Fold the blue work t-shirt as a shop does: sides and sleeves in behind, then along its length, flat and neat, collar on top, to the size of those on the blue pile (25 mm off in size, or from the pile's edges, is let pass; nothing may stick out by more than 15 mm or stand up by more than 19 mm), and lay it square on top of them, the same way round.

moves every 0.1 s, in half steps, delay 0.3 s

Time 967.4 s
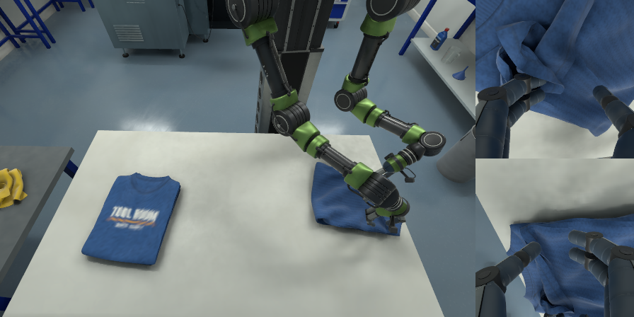C555 R627699322519598496404520520032t500475646i512524646m488524647e545643395 L639706369468594495414468460056t500555646i512483647m488481647e621664449

L497476503
L497482503497500497500
L497486501
hold
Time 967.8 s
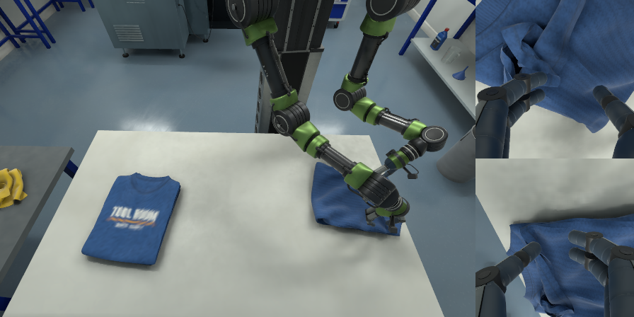C555 R627699322519598496404520520032t500475646i512524646m488524647e545643395 L639701369471595493413471460056t500555646i512482647m488481647e621664450

hold
hold
hold
R496498505t500491500i500508500m500508500 L497498501501498498500t500490499i500474499m500475499
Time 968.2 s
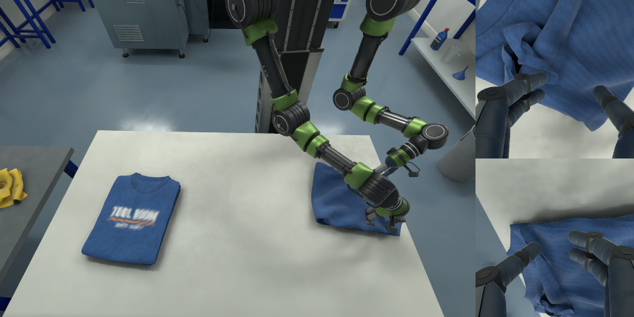C555 R627699322519598496404520520032t500475646i512524646m488524647e545643395 L639699369472596492413471460056t500555646i512482647m488481647e620664450

R492498508t500483500i500517500m500517500 L497498501501496498500t500498500i500466500m500470500
R484498511502502501500t500482500i500518500m500518500 L496498500502492496500t500501500i500469499m500469499
R478498516501504503500 L494498499504488495500t500504500i500482499m500482499
R469500521503506503500 L491498496507482494500
R461500529503508503500 L490498493508478492500
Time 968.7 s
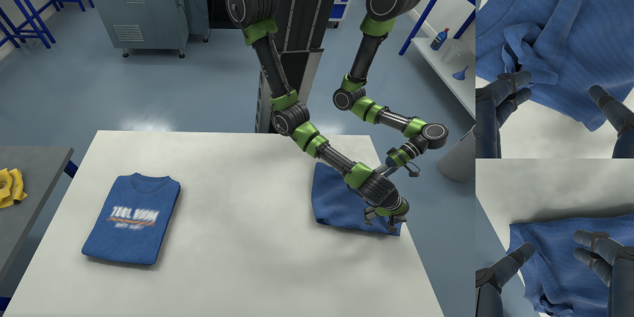C555 R627699322519598496404520520052t500464646i512534647m488534647e545643396 L639699369473596492413472459074t500551646i512459648m488460648e620664450

R455500533503510503500 L486498492508474492500
R451500538502510505500 L484498491508472491500
R451500542504510506500 L484498491510470491500
R451500544504510506500 L484498491510470491500
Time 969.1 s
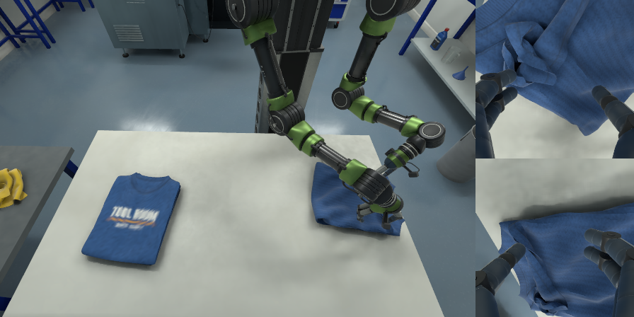C555 R622699325517598497404518523069t500456646i512543646m488543647e543647399 L638699368476597493417476450089t500554646i512447647m488447647e619664452

R453500543504512506500 L485498489510468491500
R453500543504512506500 L483498488511468490500
R453502543504512506500 L483498488511468490500
R455502544504512506500 L483498488511468490500
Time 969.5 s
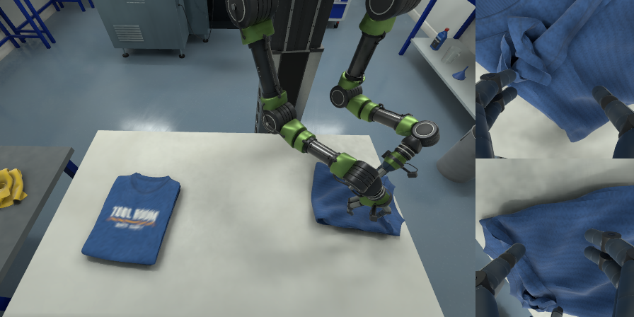C555 R615699331515599497405515529070t500456646i512543646m488543647e537652405 L636699367482598495425483437089t500554646i512447647m488447647e618664454

R457504545504510506500 L483498488508470491500
R457502545504510506500 L481500488508470491500
R457504549504510506500 L480504485507470490500
R456506551504512506500 L479508484507468488500
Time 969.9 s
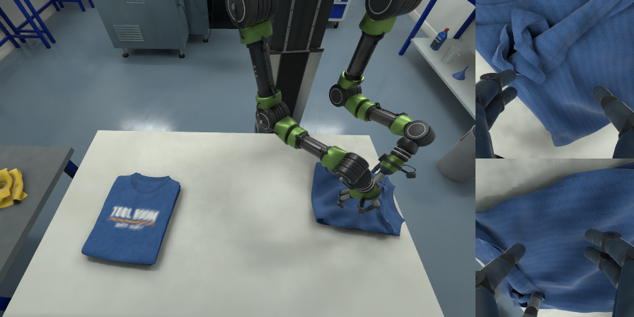C555 R608700338511599498407511535070t500456646i512543646m488543647e532656411 L634699365487599499436491424089t500554646i512447647m488447647e617664455

R456510557501512507500 L479512482506468487500
R455512559501512507500 L479516484506468487500
R459516559501512509500 L482520486506468487500
R464520552501512507500 L485522489505470489500
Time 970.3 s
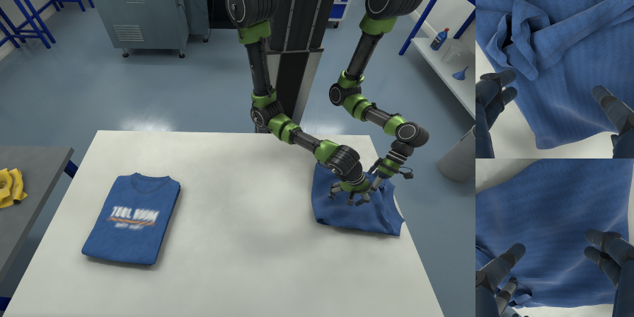C555 R601700345508600500409508541070t500456646i512543646m488543647e528659418 L632700362493600502449498414089t500554646i512447647m488447647e617664456

R476526540501510507500 L490526493504476491500
R484530528501508507500 L494530498
R492536514 L497534501
R494544508500502504500 L499536502
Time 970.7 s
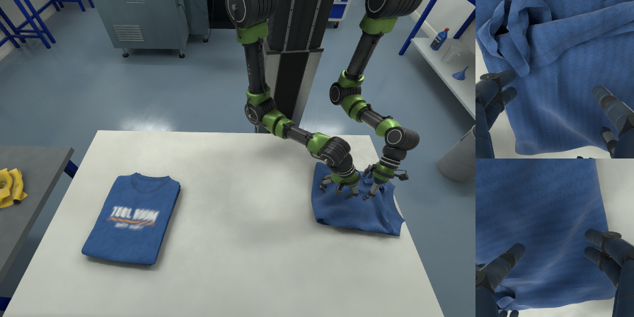C555 R595703354504600500412504546070t500456646i512543646m488543647e522661426 L629703360499600505464504407089t500554646i512447647m488447647e618664457

R498544504 L499534502
R499542502499500502500 L499530502
R499530502499500502500 L499522502
R499522502 L499514502
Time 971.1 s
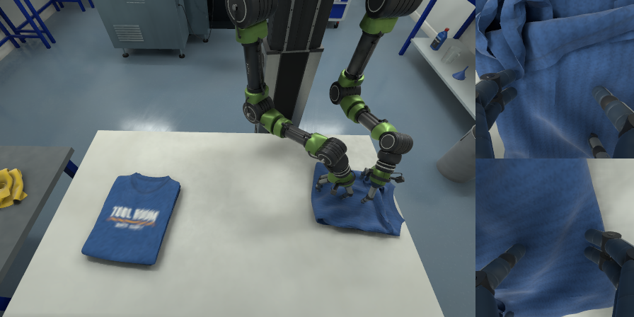C555 R594709356501600500413501549070t500456646i512543646m488543647e520662428 L629708360500600505469505405089t500554646i512447647m488447647e618664457

L499508502
hold
hold
hold
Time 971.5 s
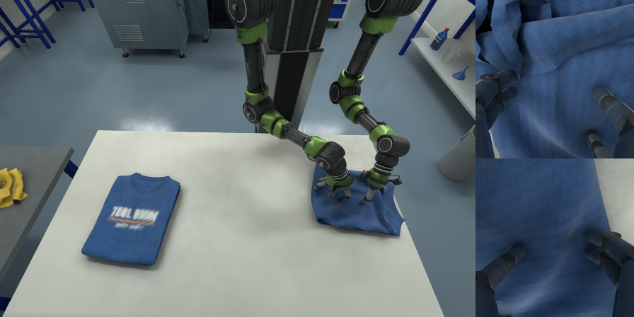C555 R594714356500600500413500549070t500456646i512543646m488543647e520662429 L629712360500600505469505405090t500554646i512447647m488447647e618664458

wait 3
Li500500499
hold
R497504501
R497506501t500499500
R499508502
Li500500501
hold
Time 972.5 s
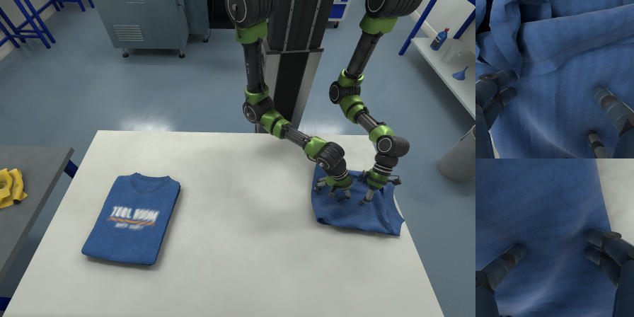C555 R594714356501600500413501549070t500456645i512543646m488543647e520662429 L629712360500600505469505405090t500554645i512447646m488447647e618664458

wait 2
Rt500498500 L502500501
L504500500
L509500499
Ri500500501 L513500499
Rt500498501 L518500499
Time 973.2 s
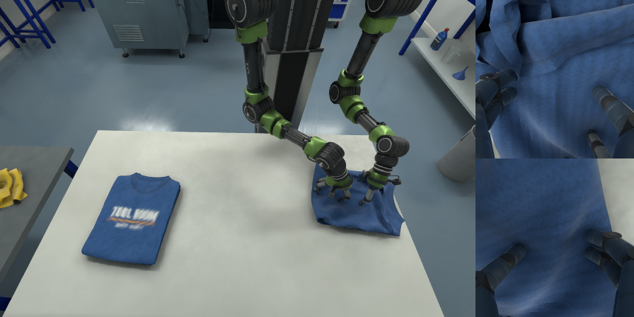C555 R594714356501600499413501549070t500457645i512543646m488543647e520662429 L629712360500600505469505405090t500554645i512447647m488447647e618664458

L522500499
L525500498
Rm500499500 L526500496i500501499
Ri500499500 L526500496
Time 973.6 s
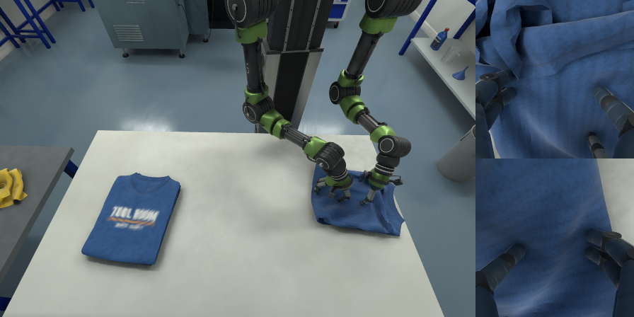C555 R594714356501600500413501549070t500456645i512543647m488543647e520662429 L631712359500600505469505405090t500554645i512447647m488447647e618664457

L526500496
Rt500499500 L527500498
L527500498i500499500
L527500498
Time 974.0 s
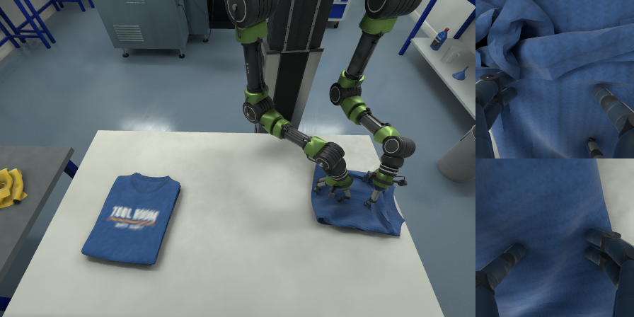C555 R594714356501600499413501549071t500455646i512543647m488543647e520662429 L634713359500600505468505405090t500554645i512448646m488447647e618664456

L526500496
Ri500499499 L526500496i500499501
L526500496
Rt500500501 L527500498
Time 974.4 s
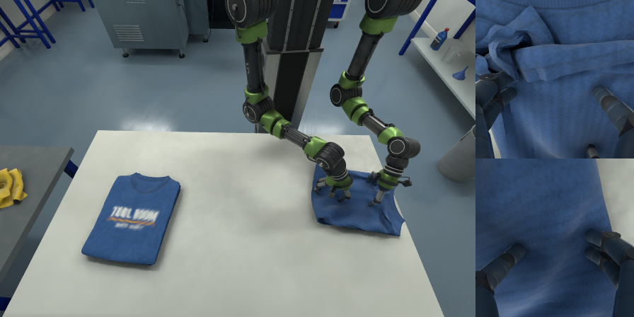C555 R594714356501600499413501549071t500455645i512543647m488543646e520662429 L639713358500600505469505405090t500554645i512448646m488447647e618664454

L525500498
L527500498
L527500498
Ri500501501 L527500498
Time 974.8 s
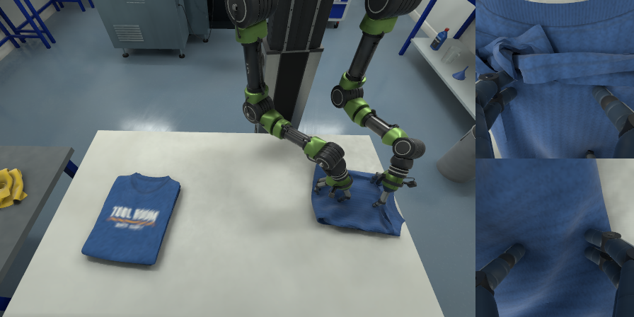C555 R594714356501600499413501549070t500455645i512542646m488543646e520662429 L643713358500600505469505405090t500554645i512446647m488447647e619664452

Rt500500499 L526500496
Rm500500501 L526500496
L526500496i500501500
L523500497
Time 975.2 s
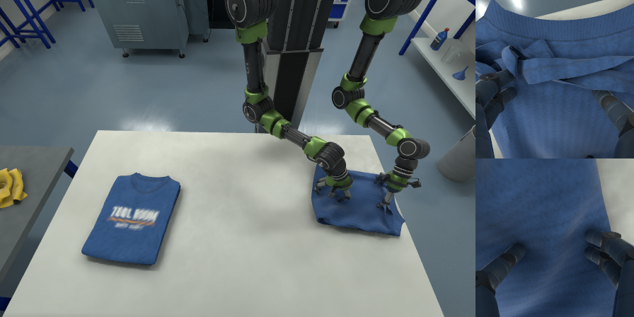C555 R594714356501600499413501549070t500456646i512543646m488543646e520662429 L647713357500600505469505405090t500554645i512447647m488447647e620664451

Rm500499500 L520498498
Rt500499501 L513498499
L511498500
hold
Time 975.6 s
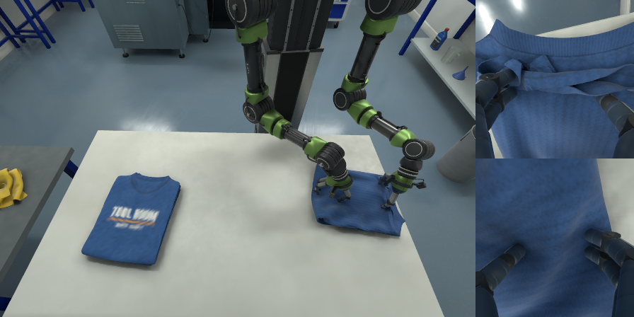C555 R594714356501600500413501549070t500456645i512543647m488543647e520662429 L651713356500600505469505405090t500554645i512447647m488447647e621664449

R497506503
Lm500500499
L500500500
Ri500501499
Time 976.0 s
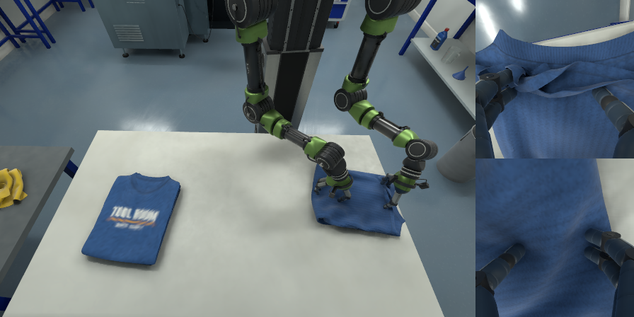C555 R594714356501600500413501549070t500456645i512543647m488543647e520662429 L653713356500600505469505405090t500554645i512447647m488447647e621664448

hold
Rm500500499
hold
L502498501m500500501
Rt500500501 L506500501
L512500498m500500501
Ri500500501 L518500499
Rm500500501 L523500497
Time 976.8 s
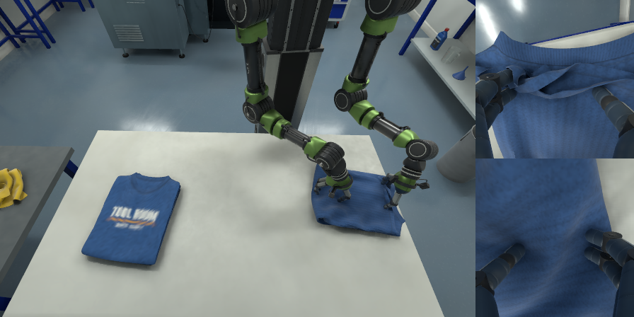C555 R594714356501600499413501549070t500456645i512543646m488543646e520662429 L653713356500600505469505405090t500554645i512447647m488447646e621664447

L528502497
Rt500500499 L529502497
L530502496
L530500496
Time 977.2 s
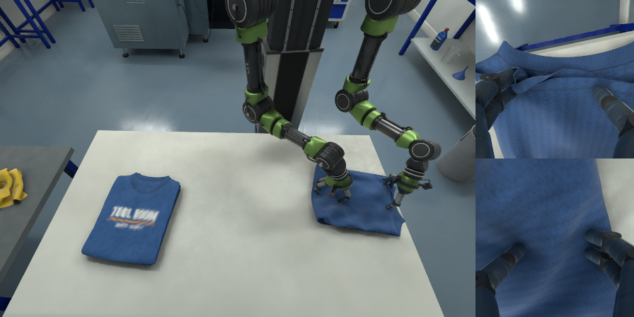C555 R594714356501600499413501549070t500456646i512543647m488543646e520662429 L656713356500600505469505405090t500554645i512447647m488447647e622663446

L530500496
L529500497
Rt500500501 L529500497
L529500497
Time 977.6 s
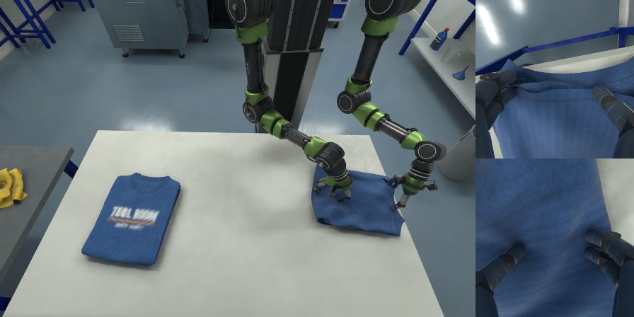C555 R594714356501600499413501549070t500456645i512543647m488543647e520662429 L661713355500600505469505405090t500554645i512447647m488447647e624663444

L529502497
L529500497
L530500496
L530500496
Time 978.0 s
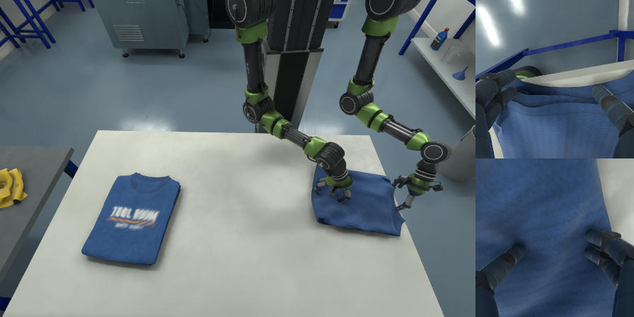C555 R594714356501600499413501549070t500456645i512543647m488543647e520662429 L666714354500600505469505405090t500554645i512447647m488447647e625663442

L529500497
L529500497
L529500497
L529500497
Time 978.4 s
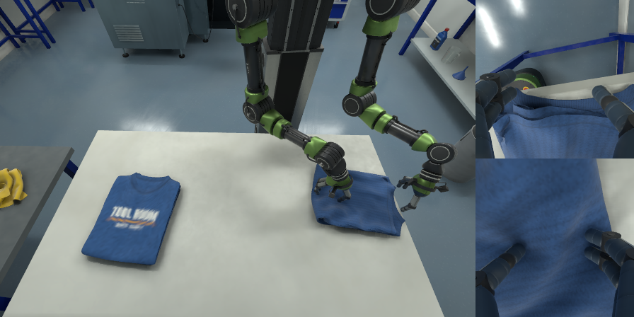C555 R594714356501600499413501549070t500456646i512543647m488543647e520662429 L670714354500600505469505405090t500554645i512447647m488447647e628662439

Rm500500499 L529498497
L529498497
L530496496
L530494496
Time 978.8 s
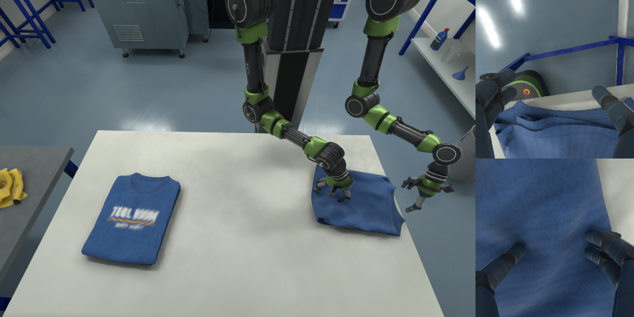C555 R594714356501600499413501549070t500456646i512543647m488543647e520662429 L675714353500600505469505405090t500554645i512447647m488447647e630662437

L528494497
Ri500500499 L525492498
Rm500500501 L520494500
L513496499
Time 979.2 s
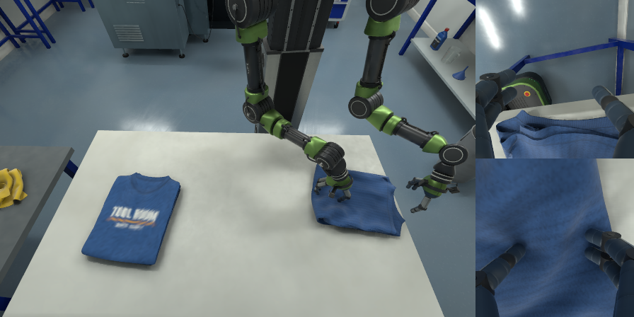C555 R594714356501600499413501549070t500456646i512543647m488543646e520662429 L680714352500600505469505405090t500554645i512447647m488447647e632661435

hold
hold
L502498501
Ri500500501
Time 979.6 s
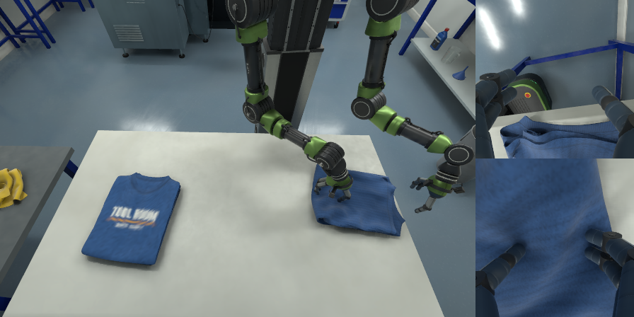C555 R594714356501600499413501549070t500456646i512543646m488543647e520662429 L683713352500600505469505405090t500554645i512447647m488447647e634660433

L499498502
hold
hold
R497502503t500499500i500499500 L497494501
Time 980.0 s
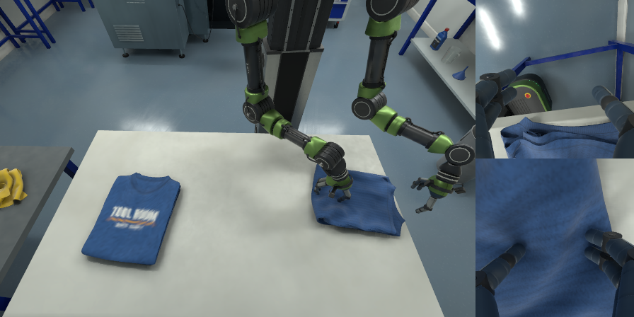C555 R594714356501600499413501549070t500456646i512543647m488543647e520662429 L684713352500600505469505405090t500554645i512447647m488447647e635660433

R497492503e501486498 L497484501e501486498
R497474503e501468498 L497468501e501468498
R497454501e503452497 L499448502e501452498
R497434501e503444497 L499432502e501444498
R497430501i500501500e503442497 L499430502e501442498
R497434501t500501500e501442498 L497434501e501442498
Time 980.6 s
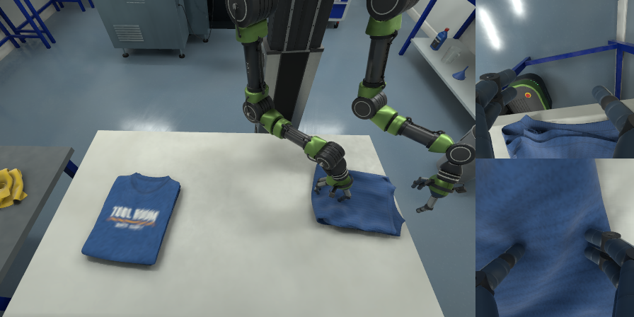C555 R594713356501600500413501549070t500455645i512543647m488543647e520661429 L684711352500600505469505405090t500554645i512447647m488447647e635659433

R497440501e501442498 L497440501e501442498
R499442502e501442498 L497440501e501442498
R499442502e501442498 L499442502e501442498
R499442502e501442498 L499440502e501442498
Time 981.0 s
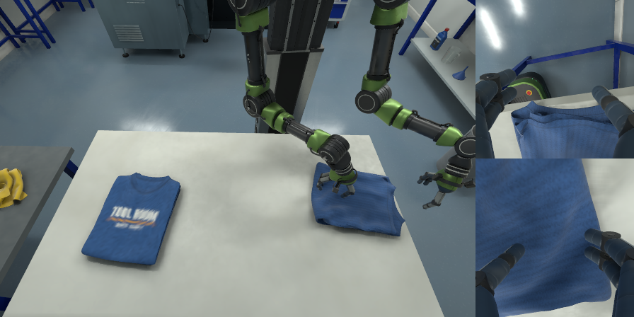C555 R594704356500600500413500549071t500455646i512543647m488543647e520652429 L684701352500600505469505405090t500554645i512447647m488447647e635650433

R497444501e501442498 L499442502e501442498
R497450501e501442498 L497448501e501442498
R497462501e500448500 L497462501e500448500
hold
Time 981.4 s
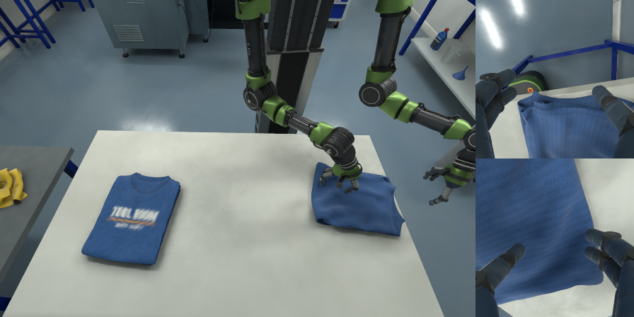C555 R594695356500600500413500549070t500456646i512543647m488543647e520643429 L684693352500600505469505405090t500554645i512447647m488447647e635641433

hold
hold
hold
hold
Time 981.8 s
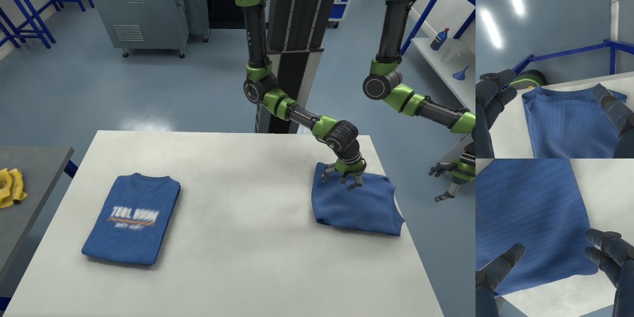C555 R594688356500600500413500549070t500456646i512543647m488543647e520635428 L684686352500600505468505405090t500554645i512447647m488447647e635633433

B499498507
B496493520
B493487537
R496496505 L496494505 B490481552
B489477563
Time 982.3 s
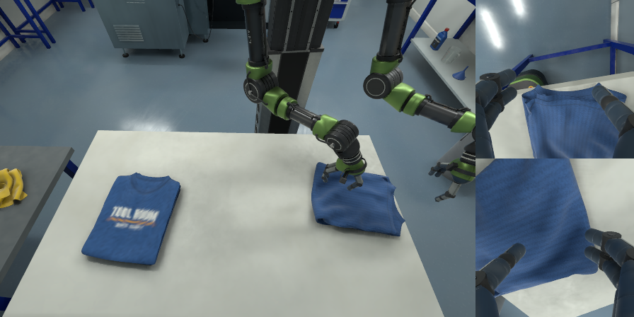C555 R594688356500600500412500548070t500456646i512543647m488543647e520635428 L684686352500600505469505405090t500554645i512447647m488447647e635633433

B487474571
B487473573
B487474571
B489477564
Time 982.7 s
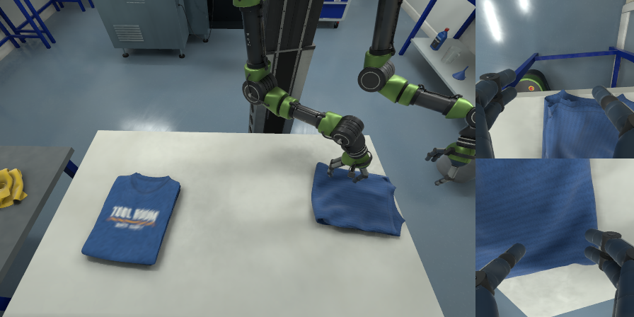C555 R602688364500600500407500536070t500456646i512543647m488543647e518635426 L691686373500600505482505402090t500554645i512447647m488447647e631633446

B491481554
B493486540
B496493523
hold
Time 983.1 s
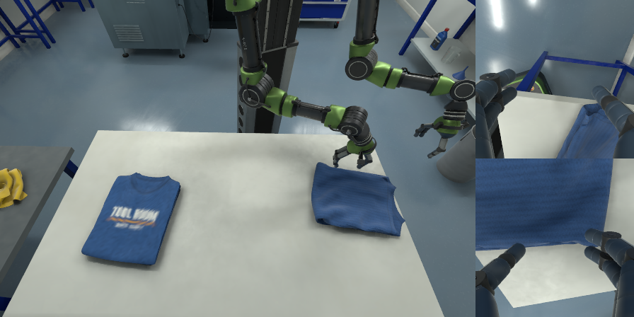C555 R610688378500600500401500517070t500456646i512543647m488543647e516635422 L696686404499600505502505400090t500554645i512447647m488447647e623633464

hold
hold
hold
hold
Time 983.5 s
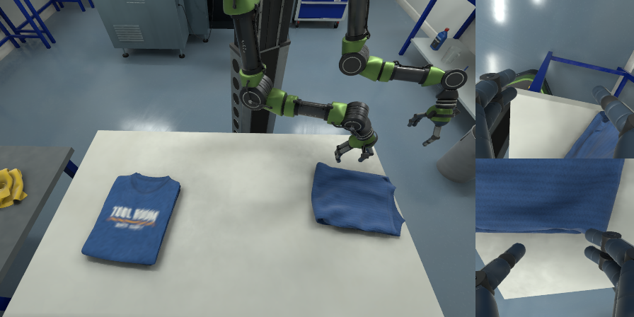C555 R613688383500600500400500509070t500456646i512543647m488543647e516635420 L696685416498600505510505401090t500554645i512447647m488447647e619633470

hold
R496498500498498499500t500508500i500492500m500492500 L494498499t500492500i500508500m500507500
R497500497497498501500t500512500i500488500m500488500 L494500498500502500500t500488500i500511500m500511500
R496502494494494504500t500512500i500488500m500488500 L491500496500504500500t500488500i500511500m500511500
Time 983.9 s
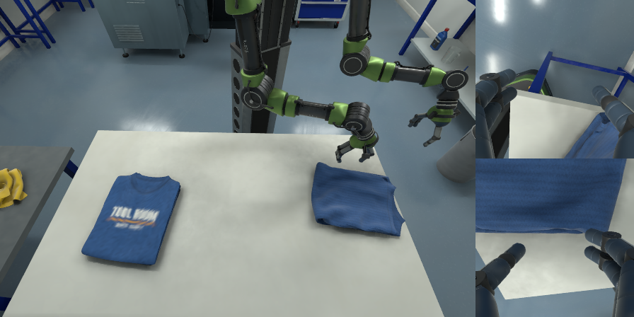C555 R613688383500600500400500509070t500456646i512543647m488543647e516635420 L697686416498600505510505401090t500554645i512447647m488447647e619633470

R493502491491492505500t500504500i500497500m500497500 L485500494501508498500t500488500i500512500m500511500
R490502487488488508500t500506499i500495499m500495499 L479500493501510498500t500488500i500512500m500512500
R487504484484484511500t500503500i500496500m500496500 L472502490501512498500t500488500i500512500m500512500
R485506478481478514500t500504500i500495500m500495500 L466504488501514498500t500497500i500506500m500507500
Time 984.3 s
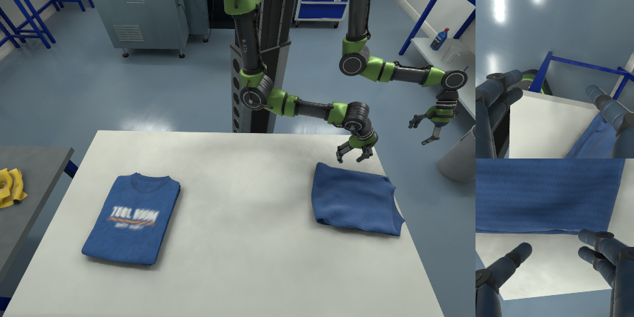C555 R613688383500600499400500508051t500466646i512534647m488534647e516635420 L696686415498600505509505401071t500544646i512456647m488456647e619633470

R483506473478474515500t500503500i500498500 L461506485501518498500t500494499i500505499m500504499
R480508470477470518500t500511497i500492498m500492498 L455506483503522499500t500497500i500503500m500504500
R479506467474468519500t500503499i500497499m500497499 L450506480503524499500t500495499i500504499m500504499
R480506465473464521500t500498500i500500501m500500501 L446506479503524499500t500488497i500509498m500510498
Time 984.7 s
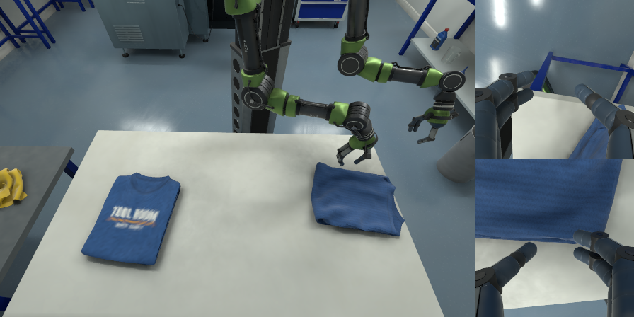C555 R611689380495599491400495501042t500470645i512529646m488529647e517634420 L693686414499600506503506400047t500532646i512469647m488468647e617633470

R478506464473462523500t500495502m500503501 L444508478503526499500t500497500i500502500m500502500
R480506465474462524500i500502501 L443508480502526501500t500492498i500506499m500506499
R480506465476462525500 L443506480500526500500t500505502i500497501m500497501
R481506463477460523500 L443506480500526500500m500498501
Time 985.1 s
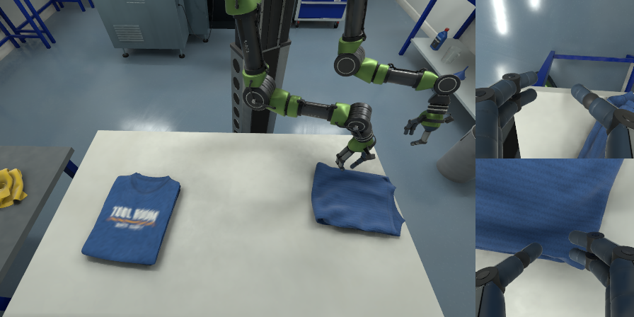C555 R608690375488597477402484485033t500475644i512525646m488525646e518634419 L686688411501600507491507401036t500526644i512473646m488473646e614634471

R480506465479460524500 L443508480501526498500
R480506465479458524500 L443508480501526498500
R482504466481460524500 L443508480501526498500
R481504468483458523500 L441506481501526498500t500501500
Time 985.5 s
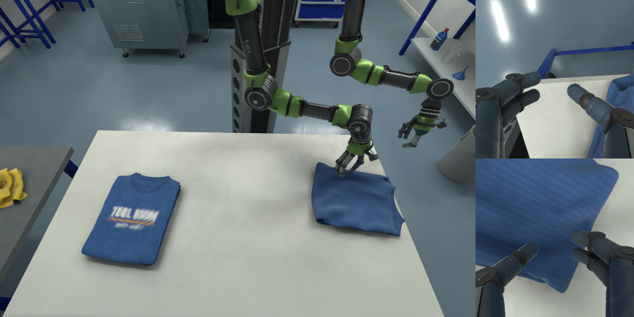C555 R606691369482590461410469469038t500472646i512527647m488527647e520634419 L678689408502600507477508403034t500525645i512475646m488474646e611635472

R483504469485458524500 L443508482501526498500
R483504469485458524500 L443508482502528501500
R483504469487458525500 L443508482502528501500
R485504469488458523500 L443508482502528501500
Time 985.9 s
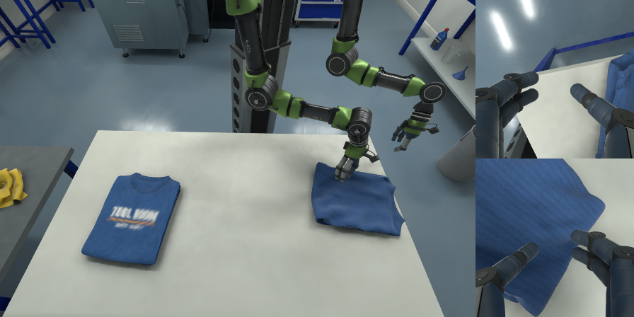C555 R603692363481583448424454454038t500472646i512527647m488527647e521634418 L670690404504600508464509407037t500527646i512473646m488473647e607635473

R485504469490458524500 L442508484501526498500
R486504472492456525500 L442506484501526498500
R486504472492456525500 L441506485500526500500
R485504474494456524500 L441506485500526500500
